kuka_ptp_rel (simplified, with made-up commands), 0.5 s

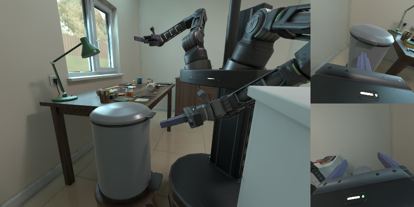R joints -7 -42 -68 133 -140 -69 -121, 320 -361 1172, 80 59 -7, 59 -81 -1, 110. L joints 61 80 19 129 -57 -54 123, 449 70 766, 80 -51 -31, -54 -84 0, 0. Torso joints 594. Camera 741 513 987, -48 -84 -25, -87 50 0

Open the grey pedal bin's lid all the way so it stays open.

L: PTP_REL {A1 -3.52, A2 0.26, A3 4.15, A4 0.30, A5 7.29, A6 0.33, A7 -3.12}
L: GRIP(0.3)
